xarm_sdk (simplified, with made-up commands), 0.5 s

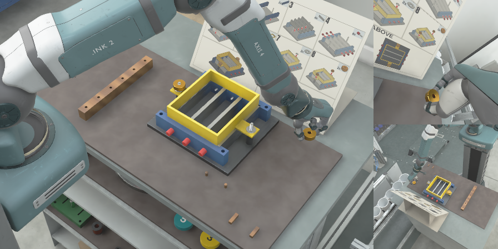R 618 -293 74, 1 0 -100, 87 -48 1, 14, tips 16 27 124, 15 68 125, 7 44 64. Base. Camera -243 -624 1079, 52 42 -74, 63 -78 0
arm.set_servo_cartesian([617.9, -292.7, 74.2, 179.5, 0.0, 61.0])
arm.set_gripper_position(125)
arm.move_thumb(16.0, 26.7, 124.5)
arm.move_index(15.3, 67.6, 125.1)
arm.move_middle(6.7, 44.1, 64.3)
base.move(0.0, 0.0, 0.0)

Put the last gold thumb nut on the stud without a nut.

arm.set_servo_cartesian([561.6, -200.7, 125.0, 179.9, 0.1, 66.9])
arm.set_gripper_position(0)
arm.move_thumb(16.6, 39.8, 121.4)
arm.move_index(16.8, 54.5, 122.4)
arm.move_middle(6.7, 45.0, 63.3)
base.move(0.0, -0.1, 0.0)
